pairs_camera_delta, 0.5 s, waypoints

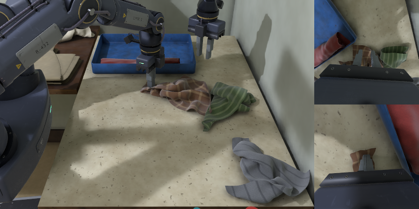R -20 -73 1116, 1 80 59, 47 -53 71, 0. L 158 -173 1093, 0 81 59, 79 36 -50, 25. Base. Camera 611, 0 -81 -59

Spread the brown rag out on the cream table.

R: position x=-2 y=-5 z=-6 rotation rx=-0.4 ry=-0.1 rz=+0.1 grip=+3 | L: position x=-1 y=+0 z=+0 | base forward=+0 left=+0 turn_left=+0.0
